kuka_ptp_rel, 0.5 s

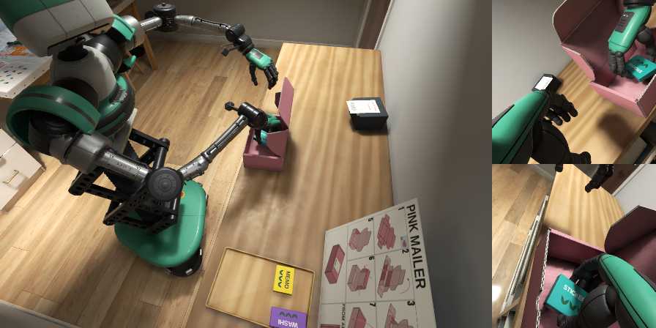R joints 60 17 -54 79 55 -66 -9, 575 26 852, -1 -1 -100, 59 81 -1, 47, tips 15 13 125, 21 76 126, 4 76 125, -12 75 122, -27 71 109. L joints 77 66 -73 99 85 -44 -5, 580 241 936, 13 -9 -99, -81 57 -16, 57, tips 15 -11 124, 21 -83 125, 4 -83 126, -12 -83 121, -27 -85 109. Torso joints 242. Base. Camera 541 -687 1591, -4 62 -79, 100 -1 -6

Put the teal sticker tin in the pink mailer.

R: PTP_REL {A1 -1.62, A2 -0.82, A3 -0.56, A4 -2.83, A5 -0.60, A6 2.91, A7 -1.88}
R: GRIP(32.7)
L: PTP_REL {A1 -0.01, A2 -0.06, A3 -0.01, A4 -0.12, A5 0.06, A6 0.00, A7 -0.08}
L: GRIP(56.9)
